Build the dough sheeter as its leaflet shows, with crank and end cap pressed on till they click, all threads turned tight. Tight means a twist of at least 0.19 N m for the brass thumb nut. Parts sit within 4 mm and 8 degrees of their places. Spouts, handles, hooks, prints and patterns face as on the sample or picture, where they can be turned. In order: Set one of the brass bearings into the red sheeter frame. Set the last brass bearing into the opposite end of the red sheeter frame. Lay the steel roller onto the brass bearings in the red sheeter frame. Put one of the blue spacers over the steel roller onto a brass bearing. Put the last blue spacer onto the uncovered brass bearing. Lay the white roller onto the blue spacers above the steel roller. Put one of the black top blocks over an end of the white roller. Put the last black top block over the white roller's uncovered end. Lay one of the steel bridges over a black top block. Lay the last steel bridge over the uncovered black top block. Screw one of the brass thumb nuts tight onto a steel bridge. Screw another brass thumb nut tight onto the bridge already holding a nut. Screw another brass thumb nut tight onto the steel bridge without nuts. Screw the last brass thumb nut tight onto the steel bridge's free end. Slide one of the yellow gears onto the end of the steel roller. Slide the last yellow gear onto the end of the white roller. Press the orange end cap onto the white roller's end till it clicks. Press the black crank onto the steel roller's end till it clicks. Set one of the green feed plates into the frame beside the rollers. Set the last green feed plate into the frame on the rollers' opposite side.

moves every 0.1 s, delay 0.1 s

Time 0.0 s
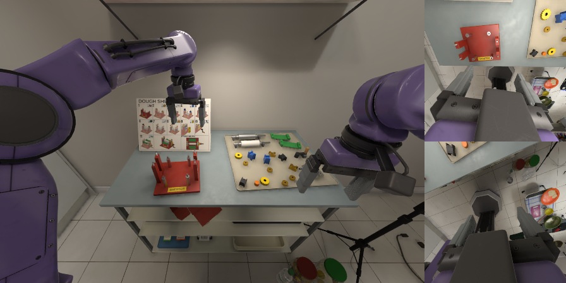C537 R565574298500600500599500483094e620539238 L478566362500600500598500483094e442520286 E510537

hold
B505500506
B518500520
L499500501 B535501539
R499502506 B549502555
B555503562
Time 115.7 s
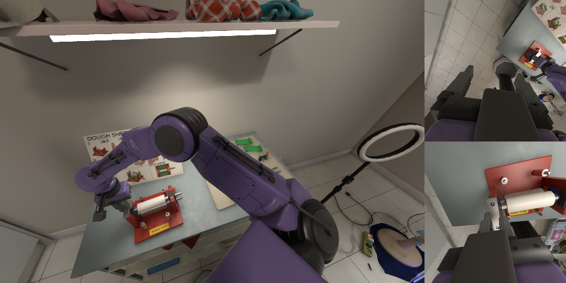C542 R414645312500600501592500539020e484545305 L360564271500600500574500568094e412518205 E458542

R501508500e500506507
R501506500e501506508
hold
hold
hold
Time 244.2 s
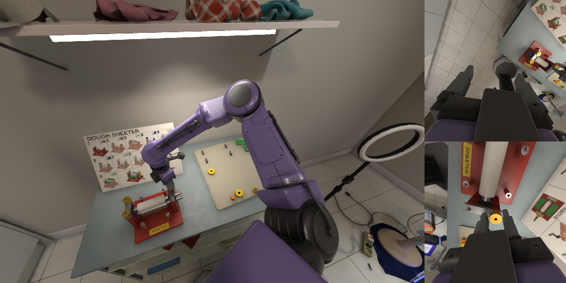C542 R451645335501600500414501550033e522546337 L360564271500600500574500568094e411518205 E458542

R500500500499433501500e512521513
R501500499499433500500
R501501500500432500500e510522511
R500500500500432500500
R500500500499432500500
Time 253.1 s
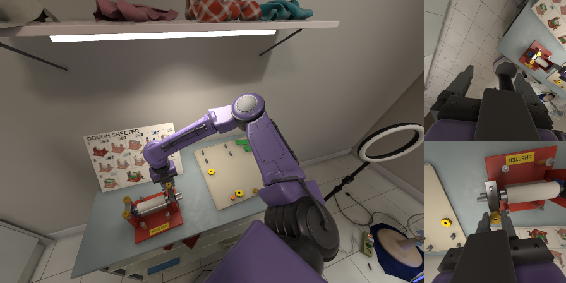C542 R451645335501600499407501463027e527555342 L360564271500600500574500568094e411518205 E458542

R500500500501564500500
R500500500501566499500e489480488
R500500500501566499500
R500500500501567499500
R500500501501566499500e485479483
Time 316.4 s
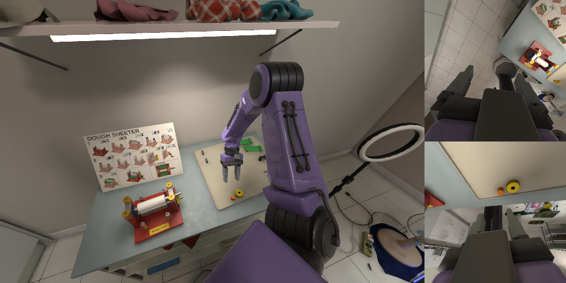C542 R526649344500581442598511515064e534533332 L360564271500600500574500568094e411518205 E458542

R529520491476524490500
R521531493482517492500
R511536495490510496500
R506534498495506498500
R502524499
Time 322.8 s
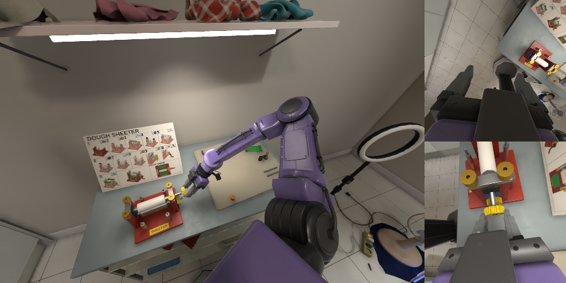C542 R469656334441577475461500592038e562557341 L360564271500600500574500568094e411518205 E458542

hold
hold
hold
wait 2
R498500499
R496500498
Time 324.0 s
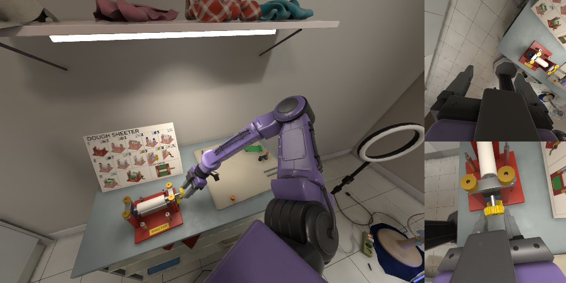C542 R466657333441577475461500592038e559557342 L360564271500600500574500568094e411518205 E458542

R487500494
R489500495
R491500496
R495500497
hold
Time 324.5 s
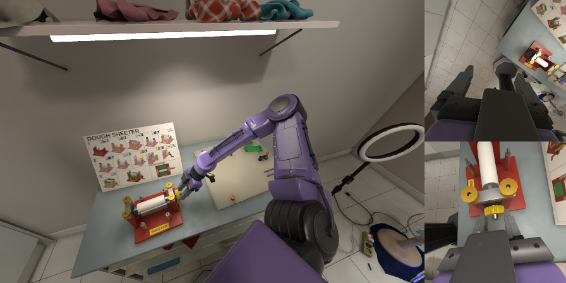C542 R462657331441577475461500592038e555556343 L360564271500600500574500568094e411518205 E458542

hold
R500500500
hold
R500500500500500500512
hold
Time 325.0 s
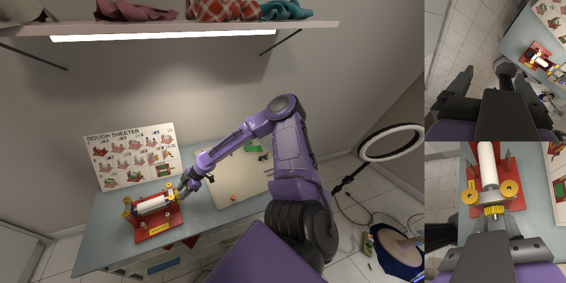C542 R461657331441577475461500592050e554556343 L360564271500600500574500568094e411518205 E458542

R500500500
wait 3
R505500502 L501504500500498500500
R511500505 L503511501501496499500
R520499509 L507522502501493498500
R525497510 L511533504502489497500
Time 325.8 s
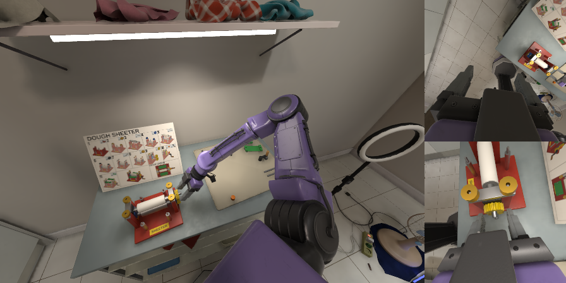C542 R465657333441577475461500592050e558557342 L361568271501600501571499571094e411518204 E458542

R523493509500501499500 L514547505503484496500
R518490506500502497500 L517558506504480495500
R517490505501506490500 L518566507504478493500
R523493505502512481500 L518570507504476493500e493505501
R535496508503518469500 L520571508505474493500
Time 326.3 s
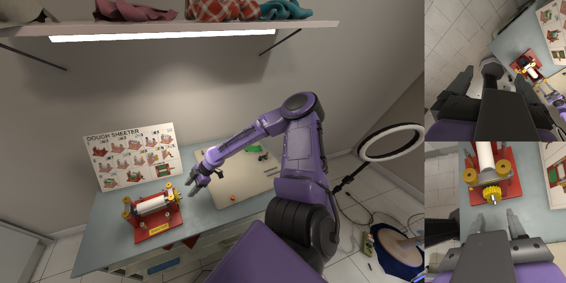C542 R474653336448583479467503594050e560548338 L368593274508599507547490588094e410519203 E458542

R547497510503524461500 L522569507505472493500
R556496509502527455500 L525564508506470492500
R561495507501528452500 L528557508506468491500
R563495504497528451500 L530548510507466491500
R563494501494528451500 L530541510506465491500
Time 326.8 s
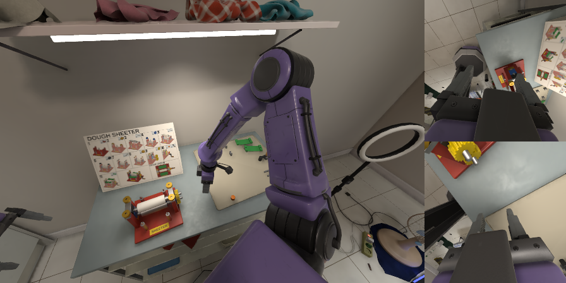C542 R495652339496600491505509599050e533524324 L378618278514597518507481598094e409521207 E458542

R561494498491528453500e444517491 L530533510506465491500
R558493496489526456496 L530526509506465490500
R551496494488524461500 L531520509507465490500
R543501493488520467500 L530516509507465491500
R532516494490516475500 L530512508507465491500
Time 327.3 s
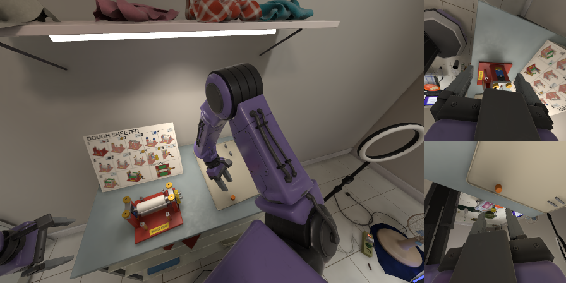C542 R521649338553577465551504586046e508533320 L393632282512592537448475581094e410520210 E458542

R523529496493511482500 L529509508506464491481
R514537497496507490500 L530506507506464490500
R507535498498503495500 L530504507506464490477
R503527499499501498500 L530503506507465490500
R501517499 L529503506507465490477
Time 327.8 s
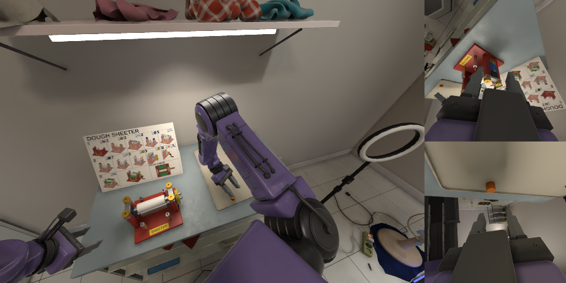C542 R528663336561564453561500579046e502550329 L405635285501587549410479539052e413518210 E458542

R500509499 L528503505506465490500
L528504506506465490500e495506508
L528507507506465491500
L526511510506465491500
L520519515505470492500
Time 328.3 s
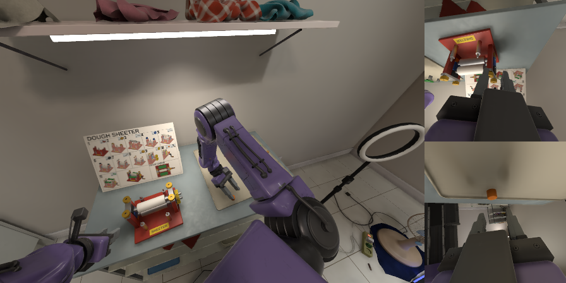C542 R528665336561564453561500579046e501553330 L417637288487583554401491491029e411521213 E458542

L512526519505476493500
L505530520503484496500
L499528518502491498500
L497520514
L497513509e498511512
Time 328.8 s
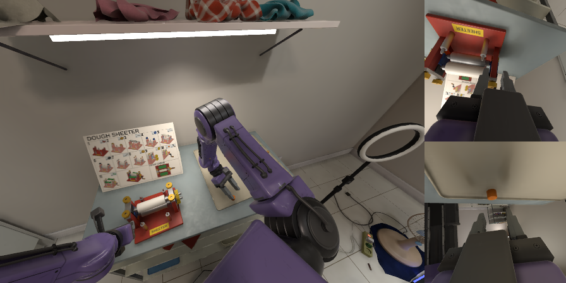C542 R528665336561564453561500579046e501552329 L421648295478582553408500461029e406533227 E458542

hold
R500500500 L499502501
hold
hold
L500500500
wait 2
R500505499
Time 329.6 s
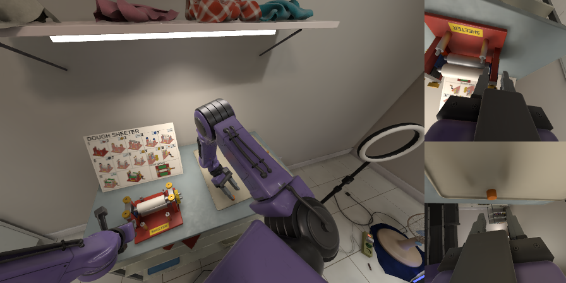C542 R528665336561564453561500579046e501553330 L420651297478582553408500462029e405536230 E458542

R500511499
R500520499
R500524500
R500522500
R500516500
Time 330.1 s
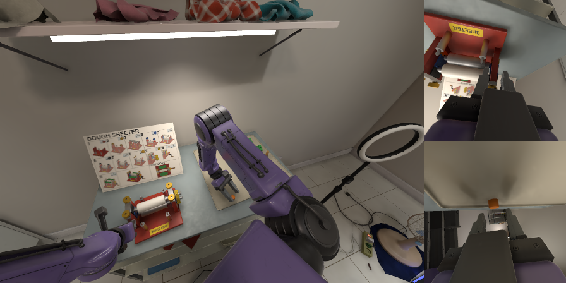C542 R528673336561564453561500579046e500560332 L420651297478582553408500462029e405536230 E458542

R500508500
hold
hold
hold
R500500500500500500460
R500500500500500500460
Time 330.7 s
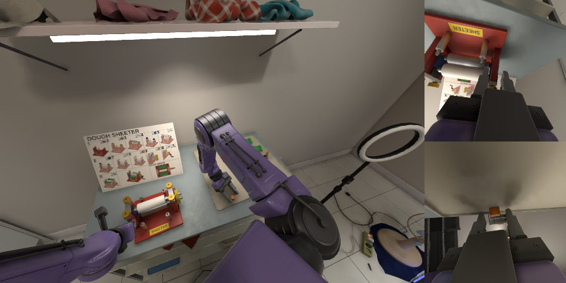C542 R528675336561564453561500579046e500561332 L420651297478582553408500462029e405536230 E458542

R500500500500500500460
R500500500500500500478
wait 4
R501495499 L499503502
R501488499 L499506504
R500475500 L498509507
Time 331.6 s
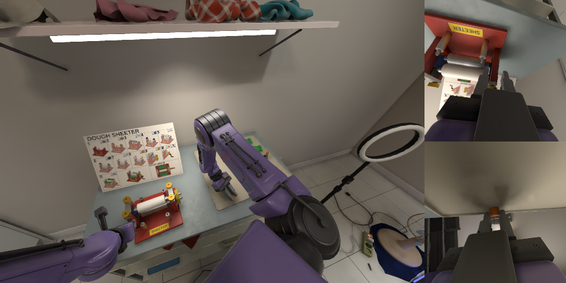C542 R528675336561564453561500579022e500561332 L420651297478582553408500462029e405536230 E458542

R499463501 L497510508
R497451501501499502500 L496511508
R495445501502497504500 L496512507
R490449502503494509500 L497512507
R484460504505490514500 L497512507
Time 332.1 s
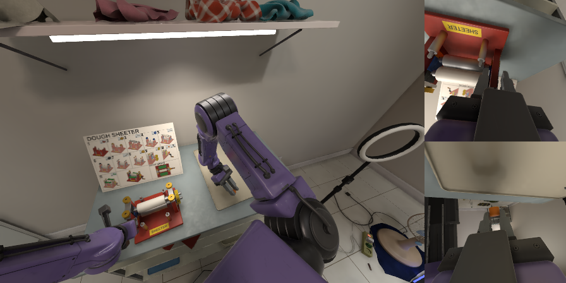C542 R527659336560566455560500580022e503546327 L419656301478582553408500462029e404541233 E458542

R475478507508486521500 L497510507
R466494509510482527500 L497508506
R458505510511478534500 L499505503
R452509510511475540500 L500502501500500500471
R449510507510473544500
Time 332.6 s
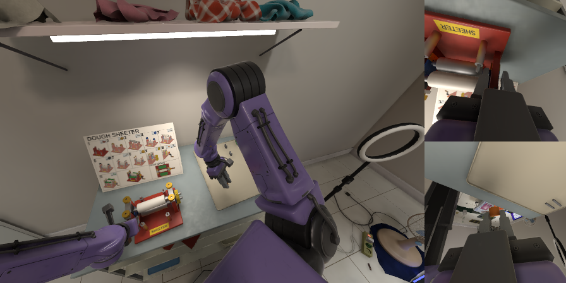C542 R516649339542587476539506592022e512527318 L418660303478582553408500462029e404545236 E458542

R448510504508473546500
R448510501504473547500
R449509498502473547500
R453508496499474544500
R458507492498476540500
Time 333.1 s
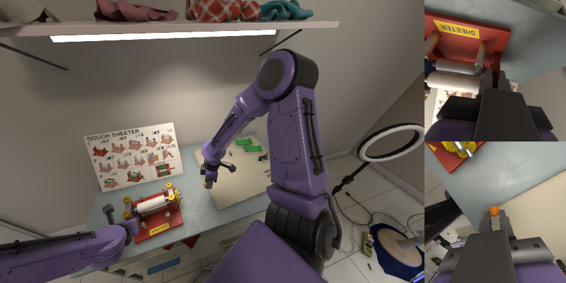C542 R493654341482598491493508599022e541527327 L418660303478582553408500462016e404545236 E458542

R462506490497481533500
R465506489497485526500
R468505489498491516500
R471504489499495509500
R478503491
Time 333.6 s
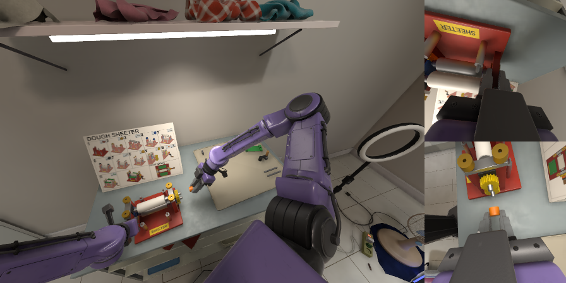C542 R474656337443579476462500593022e566556340 L417660303478582553408500462016e403545236 E458542

R485502492
hold
R498501498499500500500
hold
hold
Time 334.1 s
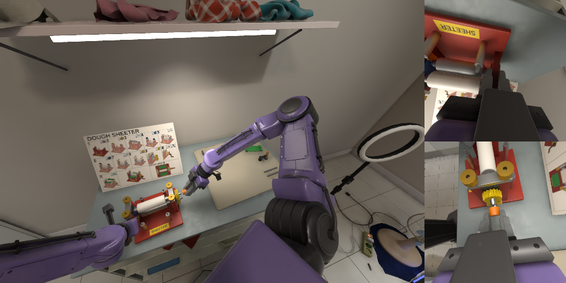C542 R469657334442577475461500592022e562557341 L418660303478582553408500462016e404545236 E458542

hold
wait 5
R498500499
R496500498
R495500498
R495500497
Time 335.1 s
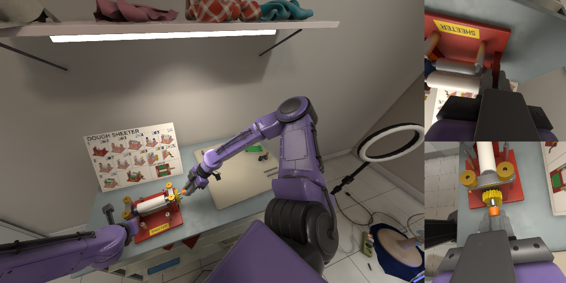C542 R468657334442577475461500592022e561557342 L418660303478582553408500461016e404545236 E458542

R494500497
R493500497
hold
hold
hold
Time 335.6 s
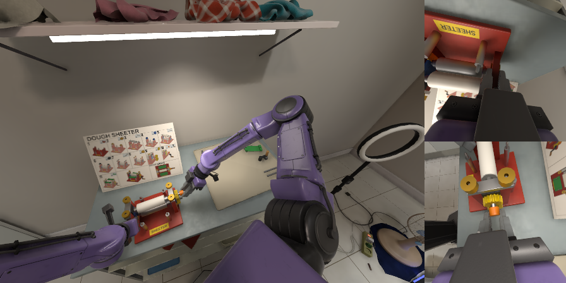C542 R466657333442577475461500592022e559557342 L417660303478582553408500461016e403545236 E458542

hold
R498500499
R496500498 L501499501
R494500498 L504499502
R494500498 L506499503
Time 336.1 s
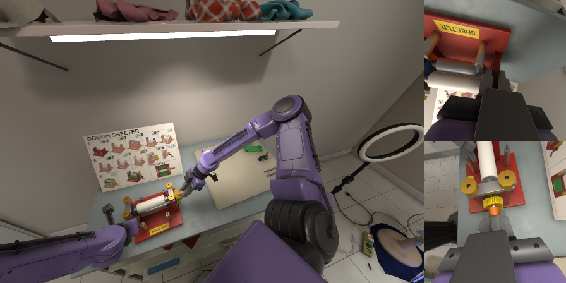C542 R465657333442577475461500592022e558556343 L418660304478582553408500461016e404545236 E458542

R493500497 L509499504
R492500496 L511499505
R491500496 L512499505
R490500496500500501500 L513499506
hold
